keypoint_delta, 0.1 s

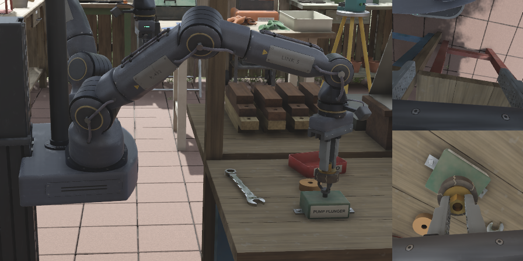R 318 506 1413, 0 100 0, -73 0 -68, 18. L -149 364 1928, 0 100 0, -20 0 98, 110. Base. Camera 629, 1 29 96, 100 -2 0

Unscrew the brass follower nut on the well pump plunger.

R500501500509501510488500492 L500500500 B500500500
